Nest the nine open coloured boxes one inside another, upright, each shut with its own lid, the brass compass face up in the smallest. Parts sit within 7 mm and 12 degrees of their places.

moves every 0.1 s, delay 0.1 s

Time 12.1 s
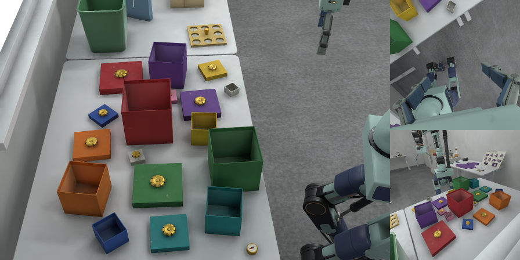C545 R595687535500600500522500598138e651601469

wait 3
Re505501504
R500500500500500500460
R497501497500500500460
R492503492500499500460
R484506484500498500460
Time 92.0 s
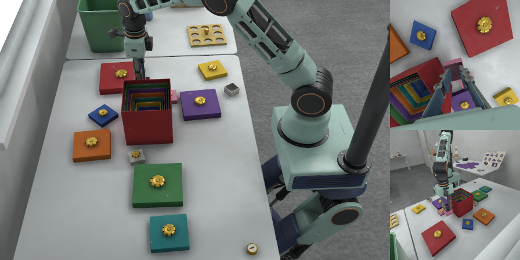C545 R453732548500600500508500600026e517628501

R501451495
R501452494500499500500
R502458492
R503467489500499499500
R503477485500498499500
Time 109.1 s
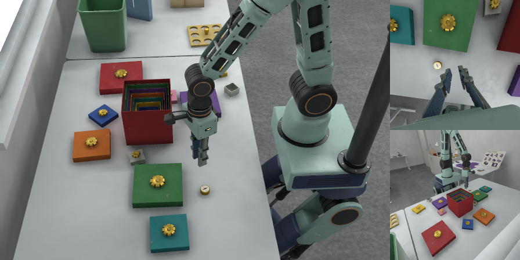C545 R503739466500600499454501589023e559603478

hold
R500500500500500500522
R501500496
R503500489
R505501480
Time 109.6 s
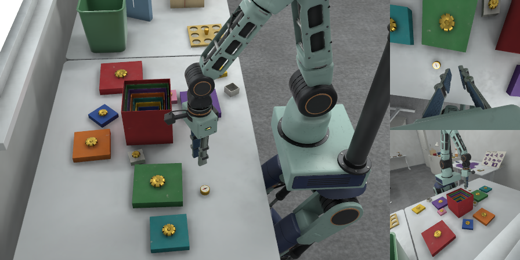C545 R503739466500600500454500589028e559603478

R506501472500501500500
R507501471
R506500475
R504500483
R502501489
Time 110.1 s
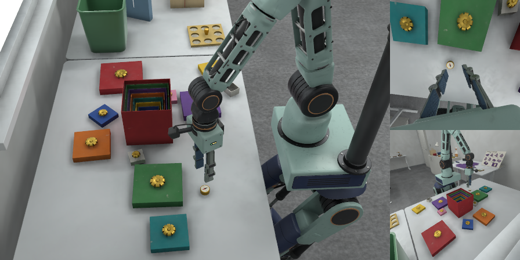C545 R506740453500600500454500589045e559603475

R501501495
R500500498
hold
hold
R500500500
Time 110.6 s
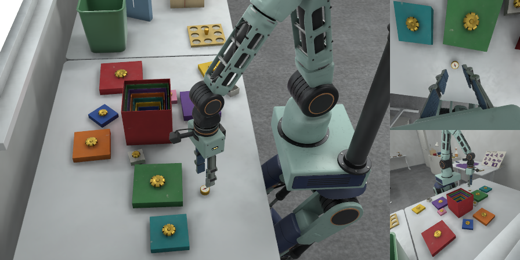C545 R507740450500600500454500589045e558603474

R500505500
R500511500
R500517501
R500522501
R500523501
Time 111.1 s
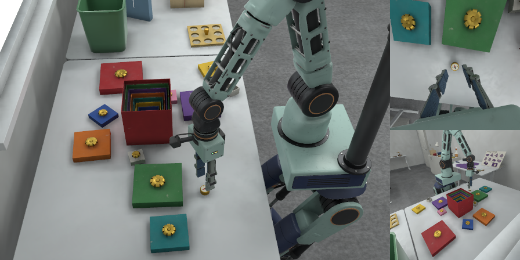C545 R507745450500600500455500589045e554604473

R500520501501500500500
R500513500
R500508500
hold
R500501500
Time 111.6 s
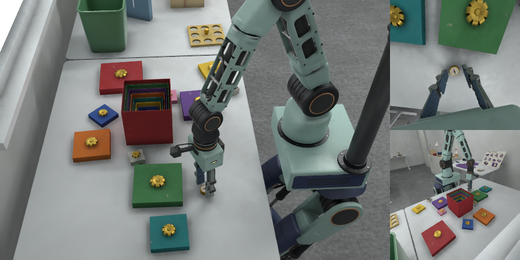C545 R507754450500600500454500589045e546607470

hold
hold
R500500500500500500478
hold
hold
hold
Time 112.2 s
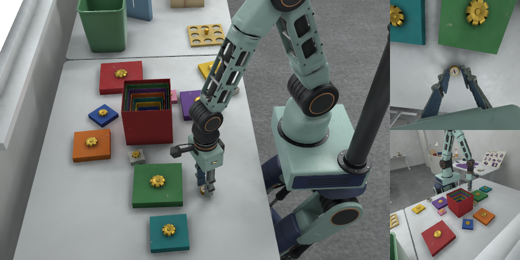C545 R507754450500600500454500589029e546607470

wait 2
R500499500
R500493500
R500486502
R498483509
R495482519
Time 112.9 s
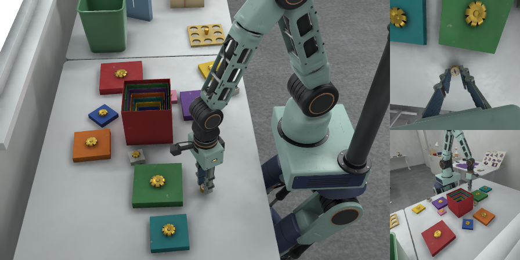C545 R507751450500600500455500589026e549606471

R492484533500499500500
R491486544
R492489550500499500500
R494491552500498500500
R496493554
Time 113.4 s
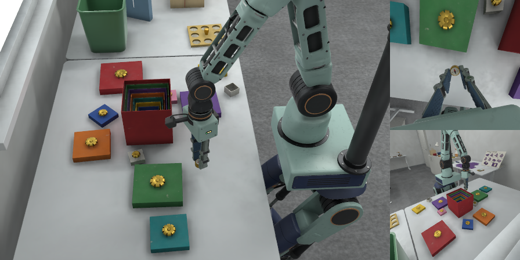C545 R503742469500600499453500588026e556603479

R499494553501499500500
R502495554501498500500
R504496554501498500500
R508496554501498500500
R511497554501498499500
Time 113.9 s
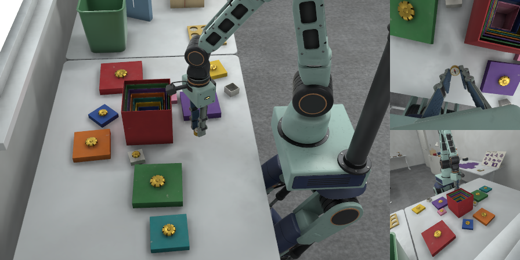C545 R503739499499600499450501587026e559603486

R514497552501498500500
R516498550501498500500
R519497550502498500500
R522498549
R525499547501498499500
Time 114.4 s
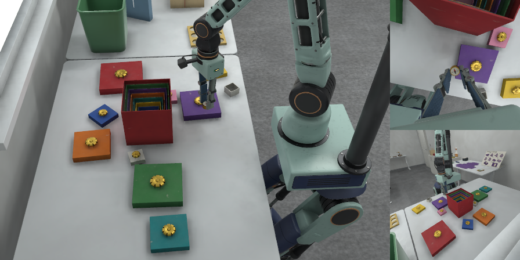C545 R511737528499600499447500585026e559603492

R528500547
R530501545501498500500
R531503543
R528506536
R524508530500499499500
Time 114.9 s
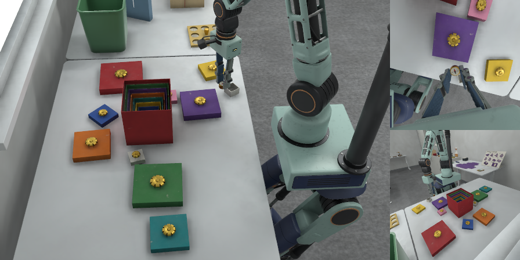C545 R526738553499600500444500583026e559605501

R517511520
R510513512
R504511505
R501507501501500500500
R500504499
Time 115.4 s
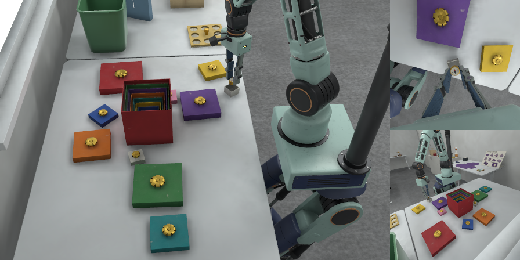C545 R534743563500600499444501583026e556608509

hold
hold
hold
R499503498
R499507497
R499508498
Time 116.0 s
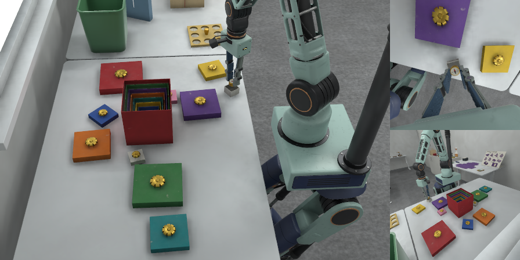C545 R534745562500600500444500583026e555608510

R499508499
R499506500
R500505500
hold
hold
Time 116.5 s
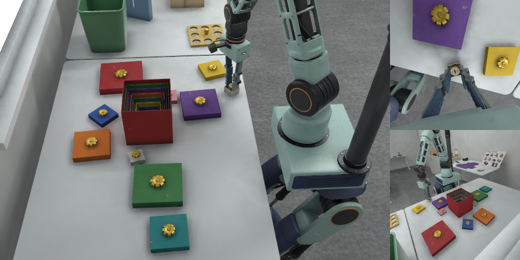C545 R533749561500600500444500583026e553610512

hold
R500500500500500500510
R500500500500500500506
hold
hold
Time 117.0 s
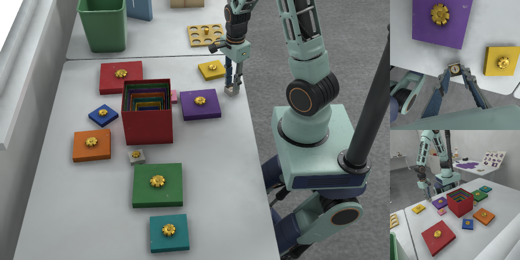C545 R533749561500600500444500583033e553610512

hold
hold
R500500501500500500467
hold
hold
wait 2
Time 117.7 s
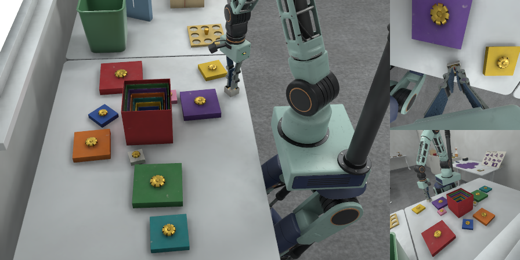C545 R533749562500600500444500583002e553610512

hold
R500502500
R500504500
R500506500
R500506500
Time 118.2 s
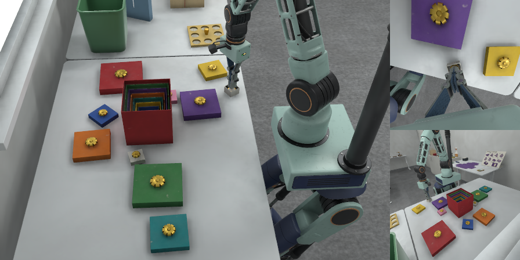C545 R533750562500600500444500583000e553610513

R500504500
R500502500
hold
hold
hold
R500500500500500500514
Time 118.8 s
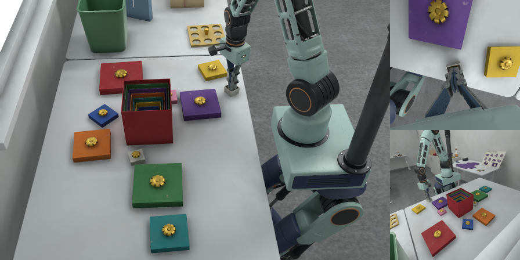C545 R533752562500600500444500583000e552611514

hold
hold
hold
hold
hold
R500497500
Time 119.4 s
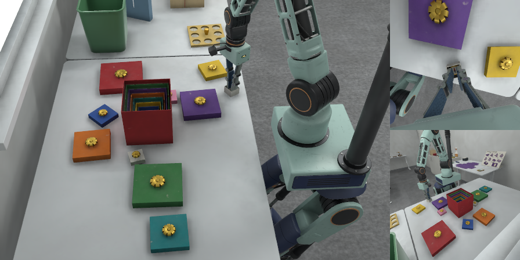C545 R533752562500600500444500583013e552611514

R500492500
R499485499
R497478498
R491471495500501500500
R484467490500503500500
